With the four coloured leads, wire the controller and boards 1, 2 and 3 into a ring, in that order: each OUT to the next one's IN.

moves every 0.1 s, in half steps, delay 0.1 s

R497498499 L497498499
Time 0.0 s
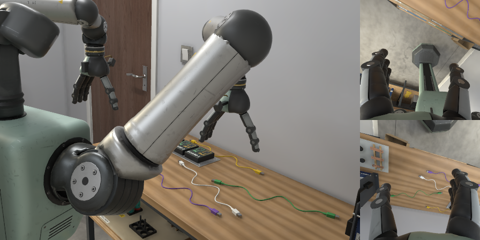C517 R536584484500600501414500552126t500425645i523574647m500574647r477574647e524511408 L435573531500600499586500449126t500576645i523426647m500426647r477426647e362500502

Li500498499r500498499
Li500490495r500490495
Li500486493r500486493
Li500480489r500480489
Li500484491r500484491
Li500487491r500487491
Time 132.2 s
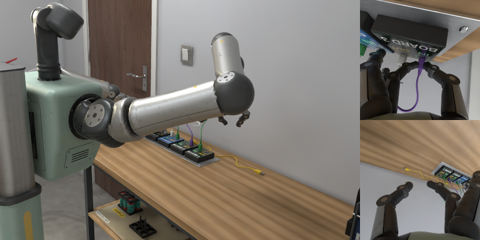C517 R548593551513591540405500532030t500475645i523602629m500523647r477602629e530545453 L476648686566563541439514578007t500516643i523423645m500491645r477423645e359573642

L499520503494498507500
L497516503492504501500t500465478m500548458
L496506501
L497498499499500503500
L497496499
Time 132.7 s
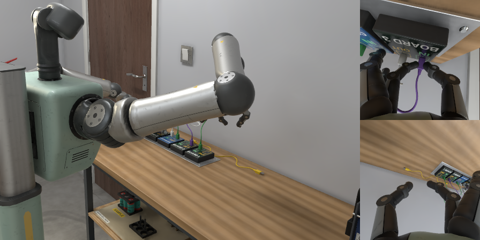C517 R548593552513591540405500532030t500475645i523602629m500523647r477602629e530545453 L476648686564566539438515577007t500516643i523423645m500490646r477423645e360572642

hold
hold
L497498499t500481491m500529483
L497500499t500499500m500501500
Lt500501500m500500501
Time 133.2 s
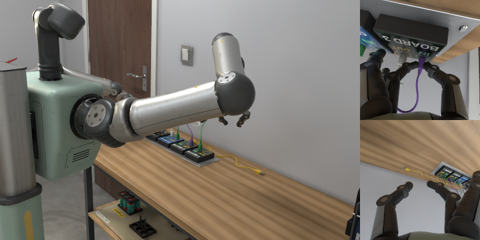C517 R548593552513591540405500532030t500475645i523602629m500523647r477602629e530545453 L476648686563567540437514577007t500516644i523423645m500490646r477423645e360572642

L497500499m500501500
Lt500501499m500501499
L496500501t500501500i500498499m500500499r500498499
Lt500504500i500497499m500497499r500497499
L494498502t500504500m500497499
R503504503499498498500 L493494498t500502500i500498499m500497499r500498499
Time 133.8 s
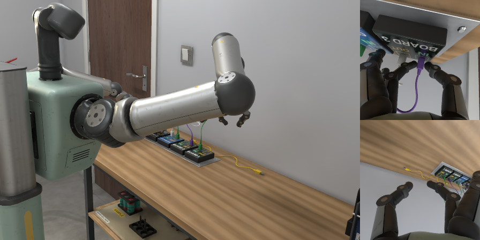C517 R548593552513591540405500532030t500475645i523602629m500523647r477602629e530545453 L476648686563567540437514576014t500519644i523421644m500486647r477422645e360572642

R512510508499494498500 L492488495
R525520516498488501500 L483478489t500498500
R539532524496482501500 L475468484t500501500i500492496m500496500r500491495
R553546534494474500500 L467448480t500503501i500485491m500494501r500486492e466468495
R566558540494468500500e513492563 L460430479499502503500r500486492e459460492
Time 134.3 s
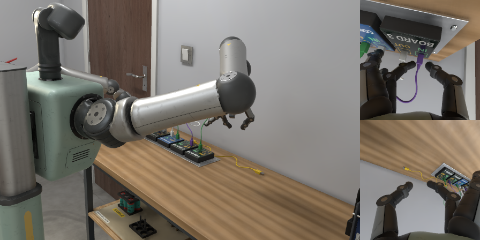C517 R554598555510591539403500524030t500475645i523602629m500523647r477602629e531545457 L472644685563567540437514576019t500520644i523418643m500483646r477419643e355570641

R568562541496468500500e512494572 L454416481498502507500t500503501i500488492r500487491e458458490
R563558538496472501500 L451412482497504510500i500492494m500498500r500491493e464456488
R561560537498474501500 L444416480499504513500i500494495
R558562536498474501500e513526587 L435424479497506516500t500501500i500495496m500499500r500496496
R556568535498476501500 L425432477495506517500r500497497
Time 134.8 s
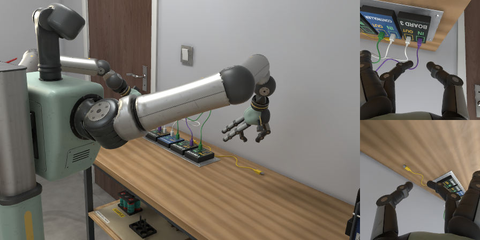C517 R572615566498593536400499496030t500475645i523602629m500523647r477602629e534544476 L460622680559571538438510578028t500524645i523401632m500478646r477401632e343558638

R553570534500478500500 L417436477494506519500r500497497
R550572531500482500500e501550596 L412444475494508519500
R544576526500486500500 L409448472494508519500
R530566519500492500500 L407454473493508522500
R519546510501496497500 L407458473493508522500
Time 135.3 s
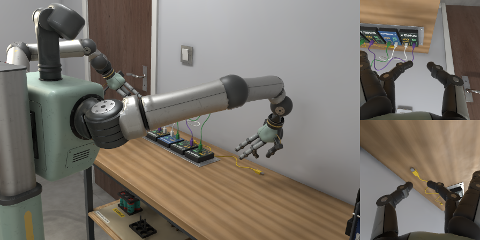C517 R587635575490594533403498476030t500475645i523602629m500523647r477602629e535556501 L438606673550581531442504581029t500524645i523398629m500477646r477401632e329552632

R510528503 L408460470494508519500e465476475
R502516499 L410464471494508517500e465468470
L423472475494506513500r500496496e469476473
L439480480495504510500e475484479
L460488489e486488486
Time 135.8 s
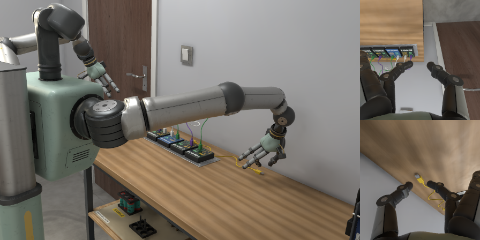C517 R590643576490594533403499474030t500475645i523602629m500523647r477602629e535561506 L414596666539589523448500585029t500524645i523398629m500477646r477401632e318547625

L478494493e493492492
hold
hold
hold
hold
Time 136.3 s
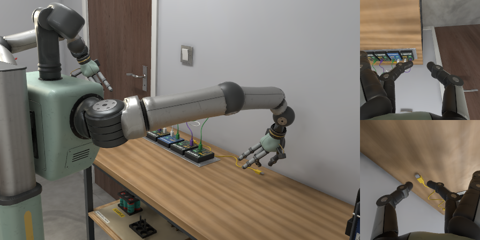C517 R590643576490594533403499475030t500475645i523602629m500523647r477602629e535561506 L408595664536590522448500586029t500524645i523398629m500477646r477401632e314546623

R499498498
R501498497 L499498498
hold
hold
R494504507
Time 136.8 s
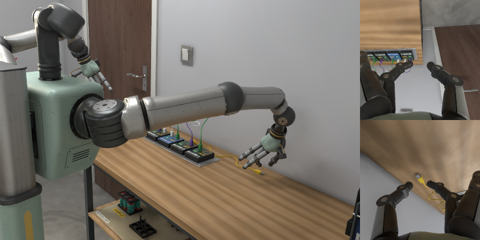C517 R590643576490594533403499475030t500475645i523602629m500523647r477602629e535561507 L408595664536591522448500586029t500524645i523398629m500477646r477401632e315546623

R490510519
R485516533500502500500
R484520542500504500500
R483524540
R486524531500502500500 L499498498
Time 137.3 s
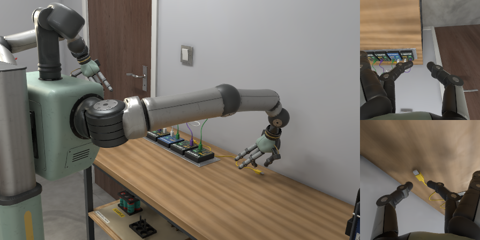C517 R587647585491594533403499476030t500475645i523602629m500523647r477602629e533564512 L408595664536591522448500586029t500524645i523398629m500477646r477401632e315546623

R491528516
R496530506
R497526499
R497520497
R497514497
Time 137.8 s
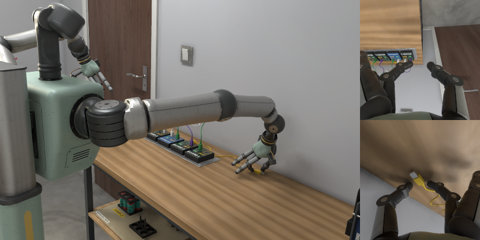C517 R586654588491594533403499477029t500476645i523602629m500523647r477602629e532570517 L408595664536591522448500586029t500524645i523398629m500477646r477401632e315546623

R496516495
hold
R496516495t500499501
hold
Rt500498501
R496514495
R497510491
R498504488499502503500t500497502
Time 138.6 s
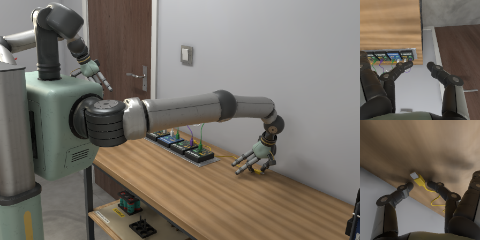C517 R586654588492594534403500477029t500477644i523602629m500523646r477602629e532570517 L408595664536590522448500586029t500524645i523398629m500477646r477401632e315546623

R498500484499504503500 L501498497
R499498481t500499501m500499500
R500500483t500504500m500495500
R500506489t500506500
Rm500495500
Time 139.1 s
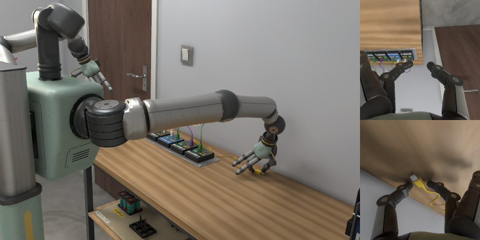C517 R586654586492594534402499478029t500475645i523602629m500522646r477602629e533569514 L408595664536591522448500586029t500524645i523398629m500477646r477401632e315546623

Rt500506500m500495500
R495506493t500506499m500495500
Rt500506499m500495500
Rt500506499m500495500
Rt500503500m500498500
